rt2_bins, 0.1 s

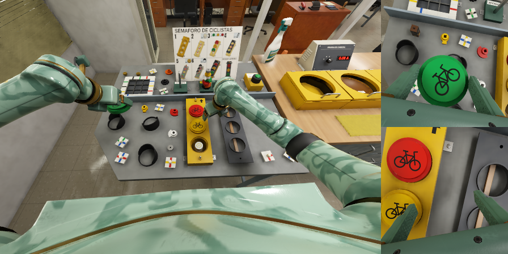R 485 -142 95, 29 1 -96, 39 -92 11, 96. L 447 244 241, 51 -3 -86, -9 -100 -1, 81. Base. Camera 108 -4 589, 53 -3 -85, -6 -100 0

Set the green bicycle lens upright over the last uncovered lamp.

0 120 118 128 131 119 117 33 125 113 120 125 128 113 89 128 128 128
